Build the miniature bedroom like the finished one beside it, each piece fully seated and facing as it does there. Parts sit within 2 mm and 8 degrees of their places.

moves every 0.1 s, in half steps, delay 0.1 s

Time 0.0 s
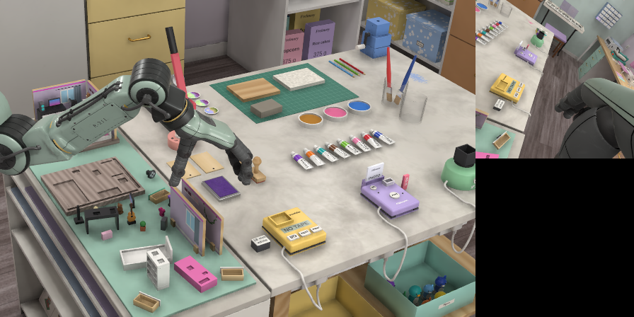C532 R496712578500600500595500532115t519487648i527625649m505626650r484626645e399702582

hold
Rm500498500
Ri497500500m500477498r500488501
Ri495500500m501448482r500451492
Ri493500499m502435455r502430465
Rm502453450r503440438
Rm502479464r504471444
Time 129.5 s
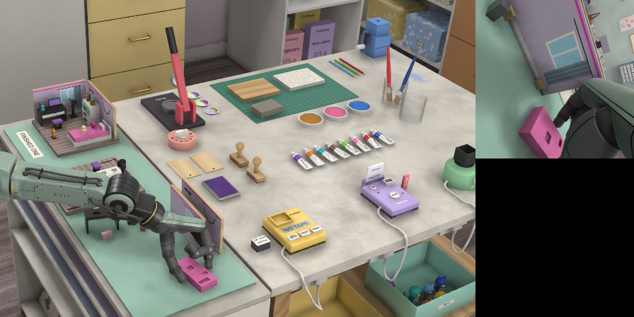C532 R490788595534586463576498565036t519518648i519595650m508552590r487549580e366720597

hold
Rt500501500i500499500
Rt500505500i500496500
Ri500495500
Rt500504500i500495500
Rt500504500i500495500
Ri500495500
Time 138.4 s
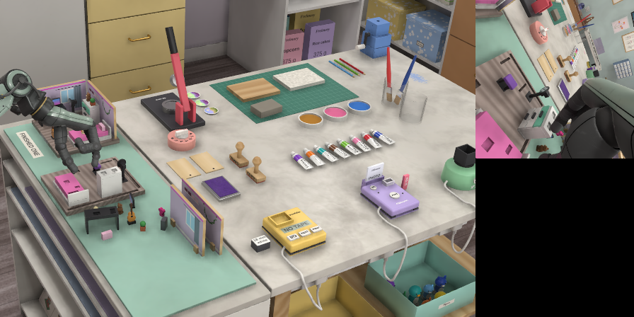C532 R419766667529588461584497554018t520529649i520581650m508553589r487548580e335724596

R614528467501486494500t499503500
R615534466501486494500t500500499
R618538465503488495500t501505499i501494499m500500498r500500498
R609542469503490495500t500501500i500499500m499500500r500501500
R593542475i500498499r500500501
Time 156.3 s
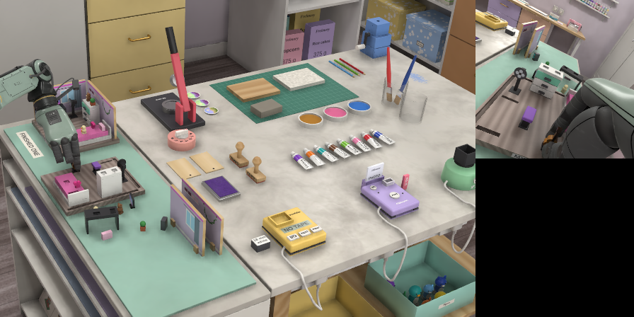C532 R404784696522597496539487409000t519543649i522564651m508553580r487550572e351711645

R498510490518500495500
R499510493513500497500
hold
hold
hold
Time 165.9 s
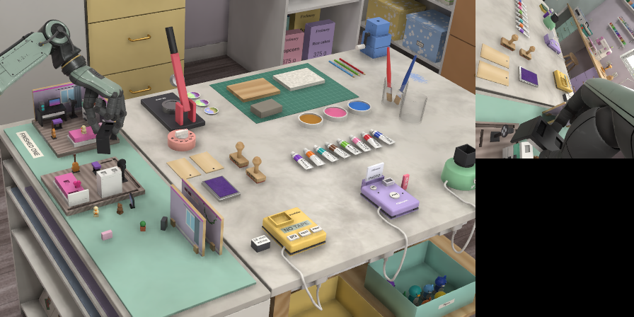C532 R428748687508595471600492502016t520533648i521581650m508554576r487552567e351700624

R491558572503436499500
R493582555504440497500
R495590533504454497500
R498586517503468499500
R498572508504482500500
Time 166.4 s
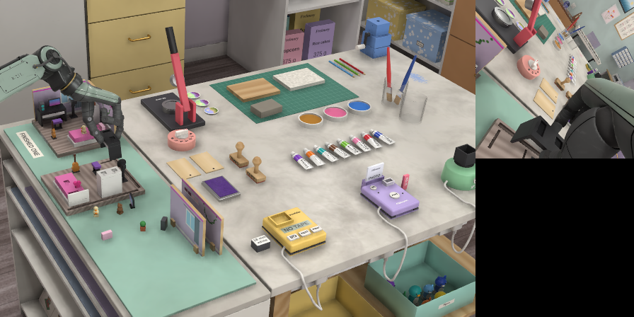C532 R427765700522595477588491546016t520533648i521581650m508554576r487552567e349701621

R498552504
R500528500
hold
hold
hold
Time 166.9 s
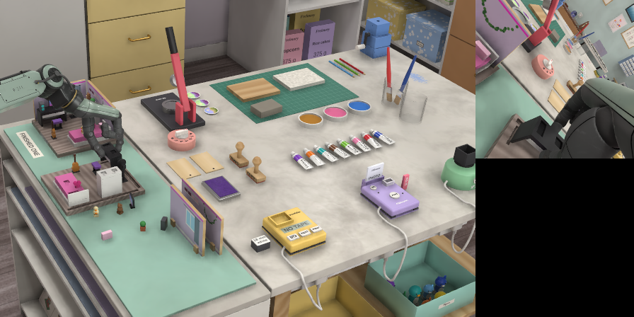C532 R427775701523595480586490550016t520533648i521581650m508554576r487552567e349701621

R500506500500500500500
R500510500498500499500
R500510500
R500506500
R497504501
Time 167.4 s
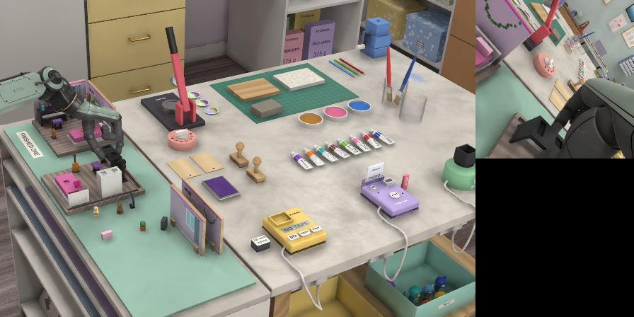C532 R427777701523595479586490550016t520533648i521581650m508554576r487552567e350701621

R497502501501500503500
R502502501499500506500
R506504501497500510500
R506506501498500508500
R504508500499500506500
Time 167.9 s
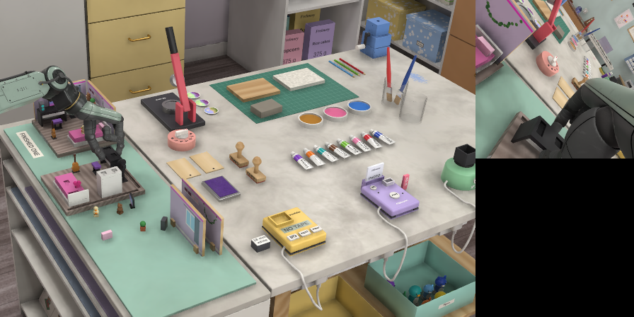C532 R427778701518596478586495550015t520533648i521581650m508554576r487552567e351700623

R503506499
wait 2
Rt501506499i500494499
Rt500502500i500498500
Rt500499500i500501500
hold
Rt500499500i500501500
Rt500499500
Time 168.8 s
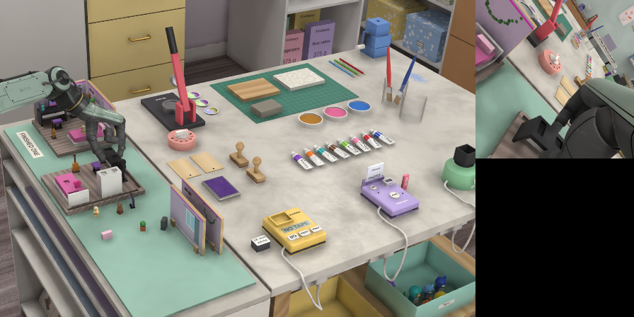C532 R428779701516596478586497550018t520531649i520583650m508554576r487552567e352700624

Rt500497500i500503500
Rt500493500i500507500m500499504r500498504
Rt500493500m500499507r500497507
Ri500503500m500500507r500497508
Rm499500507r500498507
Rt500498500m499500507r500499505
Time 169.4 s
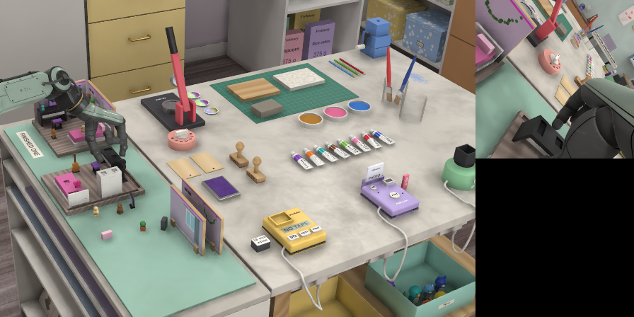C532 R428779701516596478586497550027t520525649i520590650m508553582r487549573e352700624

R500496500i499500500r500500504
R501480498500496500500
R502464492502492501500
R508456479503480504500m500500501
R514454467504468504500
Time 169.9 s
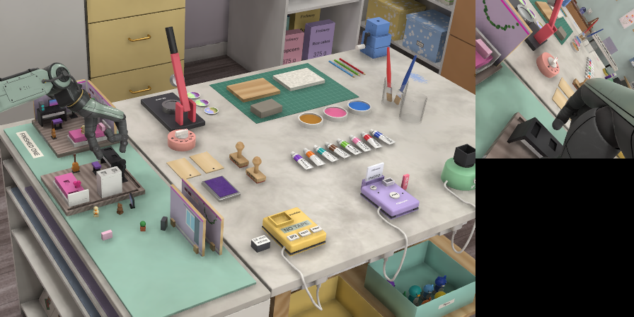C532 R428774701517596479585497553029t520523649i520590650m508553589r487548579e351700621

R518458460506464505500
R518474460506464505500
R520486461504464506500
R520488461504464506500
R520492461504464506500
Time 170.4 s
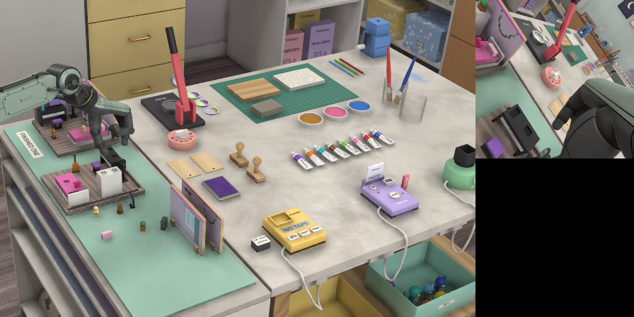C532 R432765691517598489563498578029t520523649i519590650m508552589r487549579e348703609

R518496460504464506500
R519496462504462506500
R519500462503462508500
R523504458500458509500
R525508454500454509500
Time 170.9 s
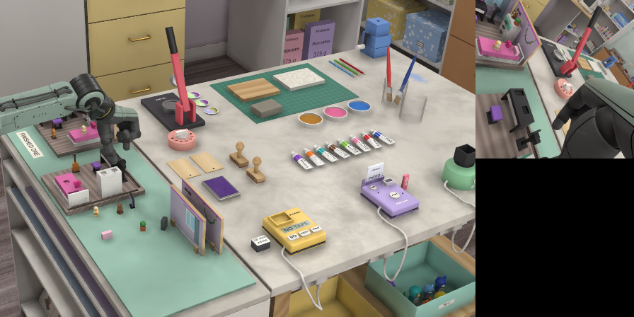C532 R437764680513599498532497595029t520523649i519590650m508552589r487549579e351703607

R527510451501452512500
R526520448499452511500
R528528449497452510500
R524536456497458510500
R518542469498466508500
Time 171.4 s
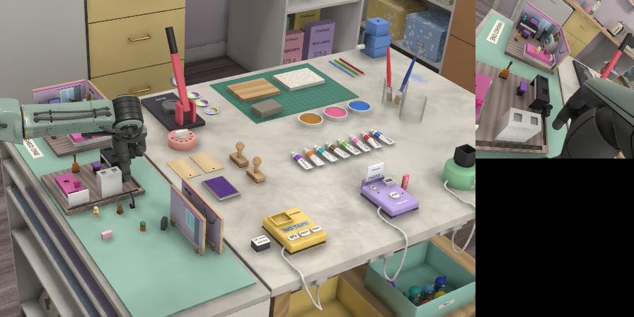C532 R444769667504600503487498599029t520523649i519590650m508552589r487549579e370698609

R511544479497474505500
R506540487
R502532492
R499516497498500499500
hold
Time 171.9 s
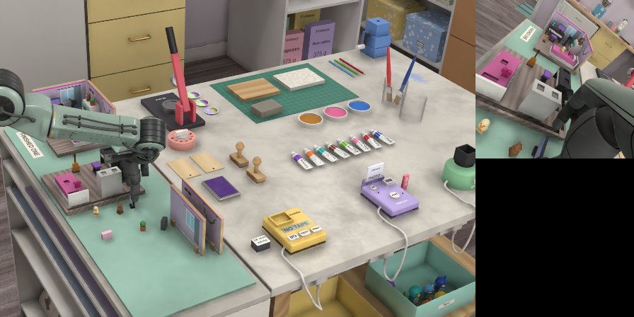C532 R447780661499600502469497595029t520523649i519590650m508552589r487549579e385691611

hold
hold
R500514500
R500528500
R500528500
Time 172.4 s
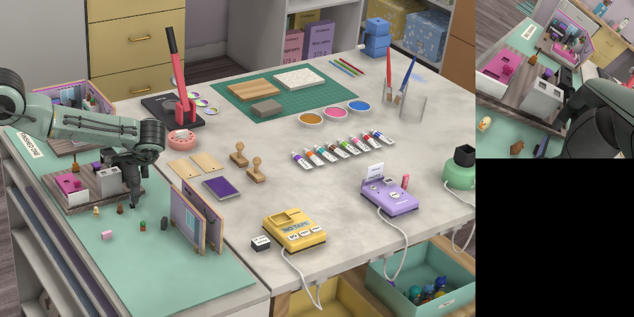C532 R447782661499600502469498595029t520523649i519590650m508552589r487549579e387690612

R500522500
R500510500
hold
R498500499
hold
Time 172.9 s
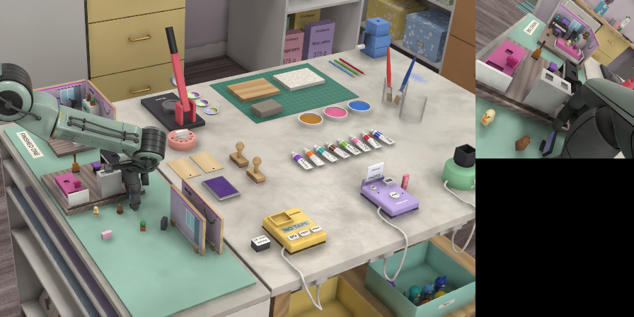C532 R447786661499600502469498595029t520523649i519590650m508552589r487549579e389689612

Rt500502500i500498500
Rt500505500i500495500
hold
Rt500504500i500495500
Rt500504500i501495500
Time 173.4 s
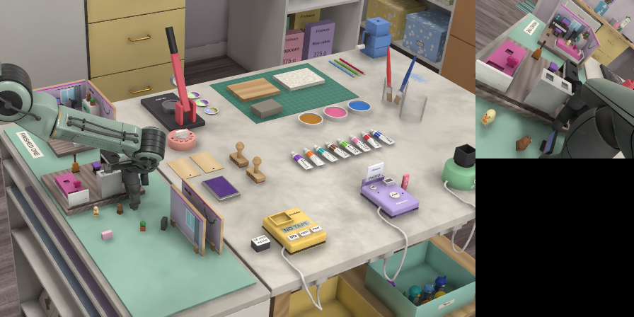C532 R447786661499600502469498595022t520527649i520585650m508552589r487549579e389689612

Ri501494500
Rt500504500i501494500
Rt499500500i500499500
Rt500504499i500496499m500500499r500500499
Rt500505499i500495499m500500496r500500496
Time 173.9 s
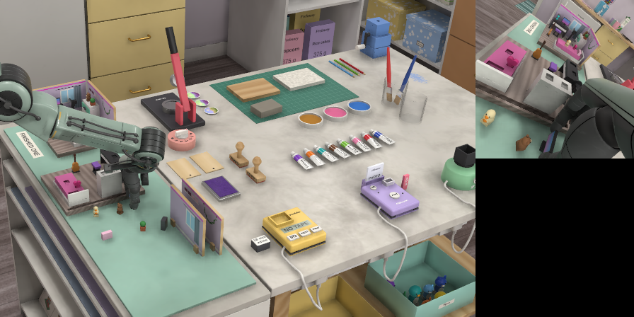C532 R447786661499600502469498595019t519529649i521582651m508552589r487549579e389689612

Rt501506499i500494499
R500496500m500500496r500500496
R502492501m500500496r500500497
R500490500r500501497
R500490500t500506499m500500496r500501497
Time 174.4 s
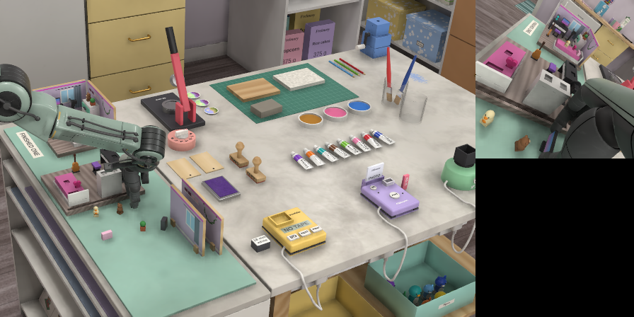C532 R447785661500600502469498595018t520530649i520581650m508553583r487549574e388689612

R500494500
hold
hold
hold
R506486514
R513472531
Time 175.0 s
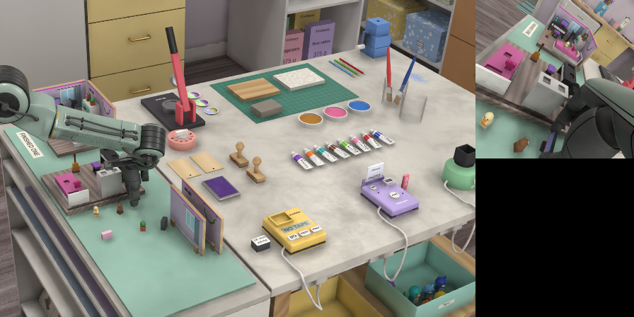C532 R447784662499600502469498595018t520530649i520581650m508553580r487550571e387690612

R520464559503496499500
R520460581505490498500
R505452594508486497500
R484448595513482495500
R454450584515480496500
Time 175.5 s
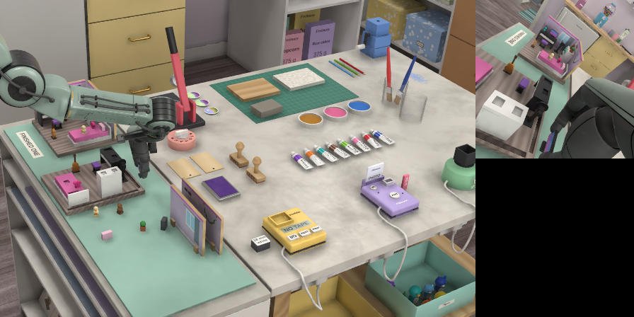C532 R450772682501600506461494592018t519530649i520581650m508553580r487550571e393684620

R430456570514482498500
R421478550510488498500
R428500533505494498500
R449520517
R475528505
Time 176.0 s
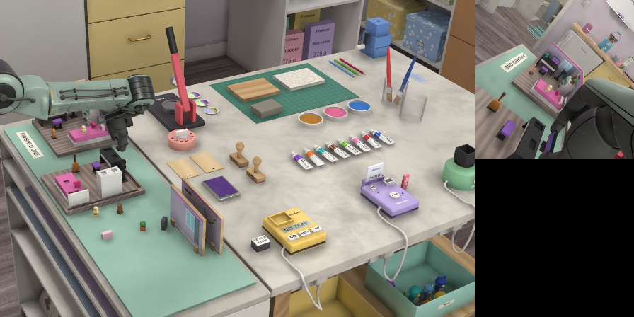C532 R432766698502599515450488586018t519530649i520581650m508553580r487550571e380691623

R491520500
R498508499
R500502500502500501500
hold
hold
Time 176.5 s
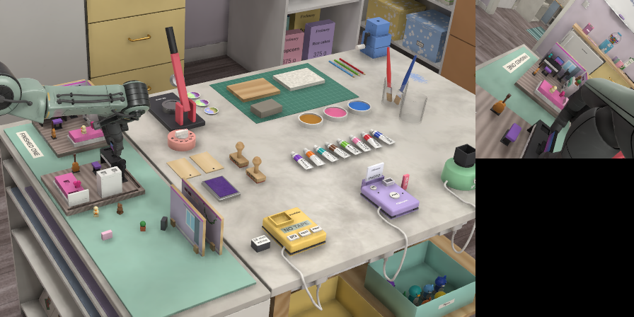C532 R430769698502599516450487586018t519530649i520581650m508553580r487550571e378692623

R500504500
R500510500
R502508501
R500506500
R499504497497500501500
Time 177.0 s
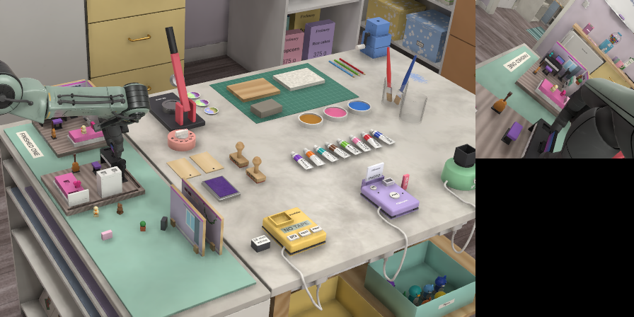C532 R430771698502599516450487586018t519530649i520581650m508553580r487550571e379691623

R499502497495500502500
R501500503487500503500
R503502508482500505500
R504506511482500505500
R503506508487500503500
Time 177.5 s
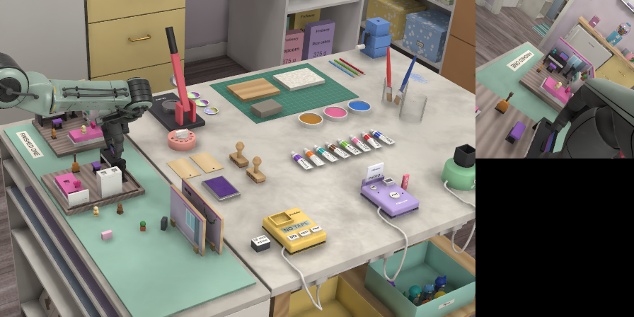C532 R430772699499600504450496587018t519530649i520581650m508553580r487550571e383688628

hold
hold
R499500497500500500500
hold
Rt500504499i500496499
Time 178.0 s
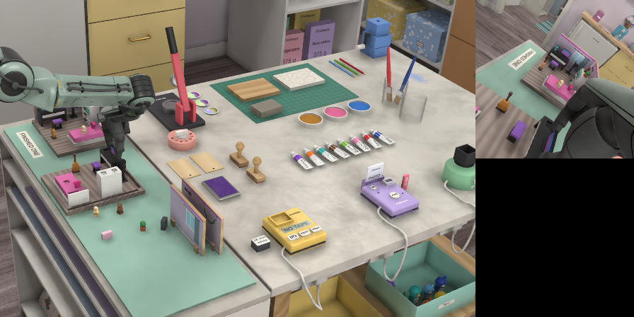C532 R430773699498600502450498587018t519530649i520581650m508553580r487550571e384687629

Rt500501500i500499500
Rt500499500i500501500
hold
Rt500499500i500501500
Rt500499500i500501500
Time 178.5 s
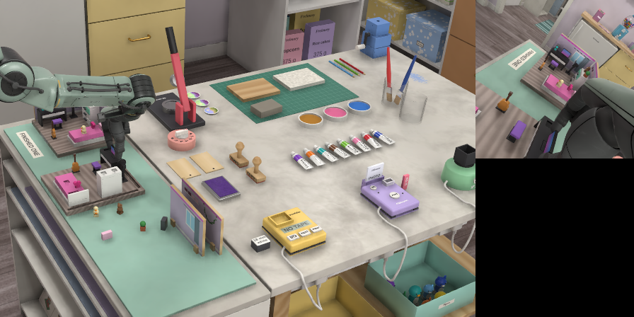C532 R431773699498600502450497587020t519529649i520582650m508553580r487550571e384687629

Rt500497500i499503500
Rt500495500i499506500m500500503r500499502
Rt500496500i499505500m500501504r500499505
Rt500498500i500502499m500501505r500499506
Rm500501504r500500505
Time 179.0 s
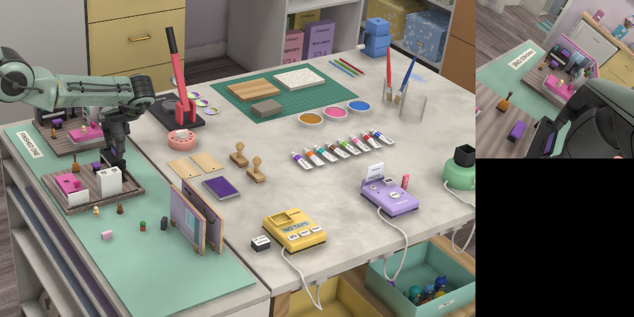C532 R431773699498600502450497587027t519524649i519588651m508553583r487548575e384687629

Rr500500503
Rm500500503r500500502
R500492500
R500482500m500500502r500500501
R500478500m500500502
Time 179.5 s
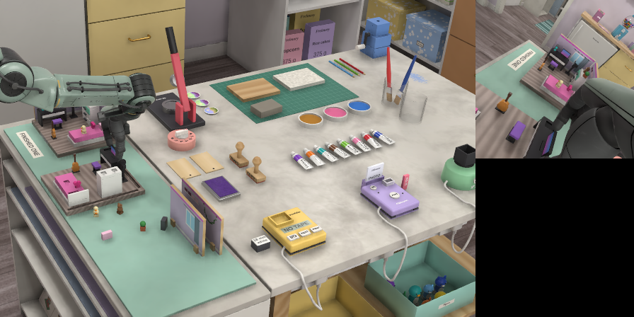C532 R431771699498600502450497587027t519524649i520588650m508553588r487548579e383687629

R500480500m500499502
R500488500
hold
hold
R496492480500498500500t500502500
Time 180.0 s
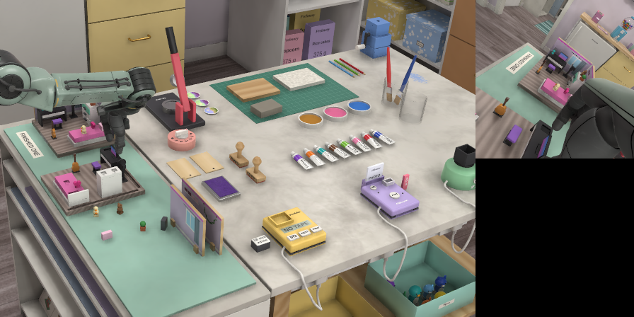C532 R430768699498600502450497587027t519524649i520588650m508552590r487548580e382688628

R495486457501492498500t500506500i500496500
R491490424505480494500i500493500
R487496400509468491500t500505500i501490501
R486500388512458488500t500504500i500496500
R488504385515452487500t500504500i500496500
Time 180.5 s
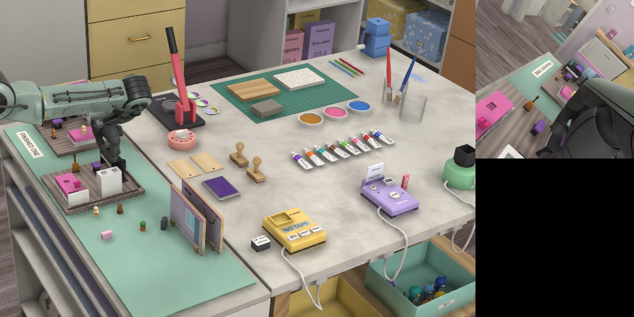C532 R428766681503600508435496576017t519530649i520580650m508552590r487548580e376694619

R488514385514450489500t500501500
R488528389513452491500t501502499i501494499m500500498r500500499
R490546408512460495500t500501500i500499500m500501500r499500500
R494560432509470496500t500502500i500499500r499500500
R497556461504482497500t500504499i500497499m500500498r500500498
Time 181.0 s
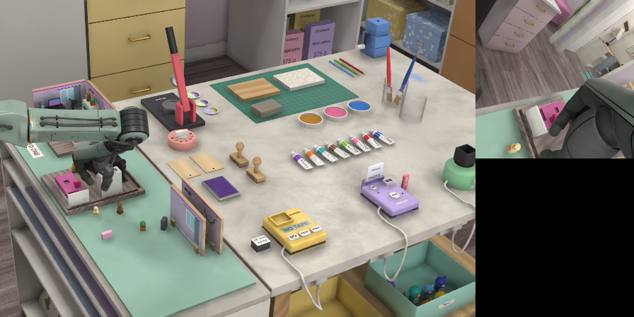C532 R425775652506597525409495540012t520534649i521577650m508553589r486548579e373697607

R499544484t500501500i500501500m500500501r501500500
R499524497m500500501
R500508500
R498500499500500500500r500500501
hold
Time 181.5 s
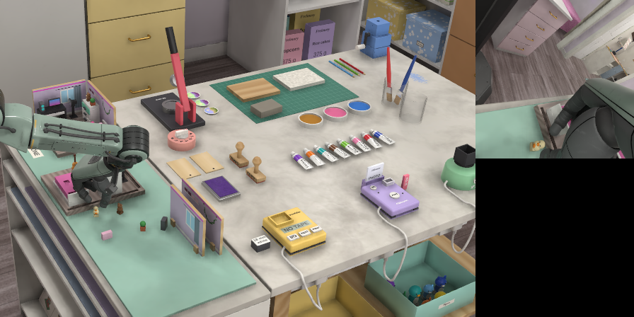C532 R425781650505597526407495538011t520535648i521578650m508553590r487548579e375696608

R500502500
R500510500
R499518502
R499524502
R500524500
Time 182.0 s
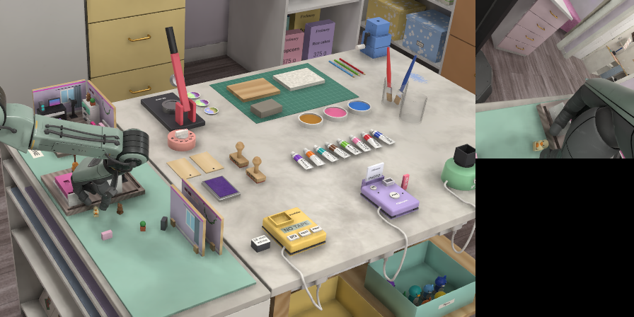C532 R425784650505596526407495538011t520535648i521578650m508553590r487548580e376696608

R500518500
R500512500
R500506500
R500502500
hold
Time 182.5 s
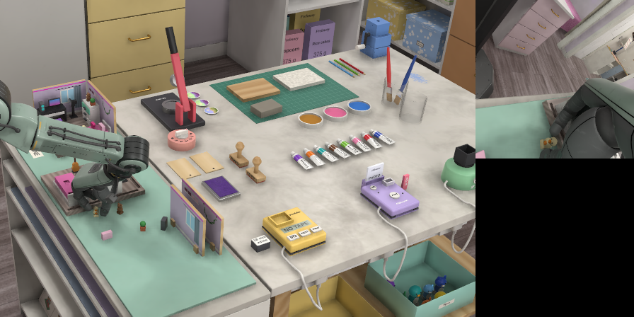C532 R425788650505597526407495538011t520535648i521578650m508553590r487548580e378695609

hold
Rt500501500i500499500
Rt500505500i500496500
hold
Rt500504500i500496500
Rt500504500i501496500
Rt500504500i501496500
Rt500504500i501496500
